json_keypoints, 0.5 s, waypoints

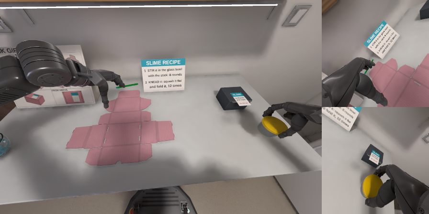R 356 -436 916, 0 0 -100, 100 -7 0, 72, tips 16 3 125, 24 90 125, 6 90 125, -10 43 56, -22 42 50. L 477 181 964, 8 -3 -100, -94 34 -8, 96, tips 15 12 123, 21 -106 124, 4 -106 125, -13 -107 122, -28 -104 102. Base. Head -1 41. Camera 152 -2 1267, 64 -1 -76, -2 -100 0
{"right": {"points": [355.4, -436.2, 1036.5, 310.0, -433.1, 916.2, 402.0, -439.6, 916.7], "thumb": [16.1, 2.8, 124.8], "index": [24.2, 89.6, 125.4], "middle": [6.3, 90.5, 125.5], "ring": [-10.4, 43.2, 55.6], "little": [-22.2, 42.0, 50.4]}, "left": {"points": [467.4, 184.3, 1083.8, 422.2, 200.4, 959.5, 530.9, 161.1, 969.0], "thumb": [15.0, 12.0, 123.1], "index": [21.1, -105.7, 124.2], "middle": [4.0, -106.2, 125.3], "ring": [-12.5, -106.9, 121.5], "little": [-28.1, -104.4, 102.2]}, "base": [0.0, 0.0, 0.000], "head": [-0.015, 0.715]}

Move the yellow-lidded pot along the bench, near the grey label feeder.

{"right": {"points": [347.0, -454.4, 980.7, 308.8, -452.0, 860.6, 386.0, -457.4, 860.9], "thumb": [17.0, 41.2, 119.5], "index": [22.2, 69.6, 124.4], "middle": [5.8, 72.5, 122.7], "ring": [-10.7, 43.5, 55.5], "little": [-21.8, 41.9, 50.3]}, "left": {"points": [468.2, 185.2, 1083.3, 423.0, 201.1, 958.9, 531.7, 161.8, 968.5]}, "base": [0.1, -0.1, 0.000]}
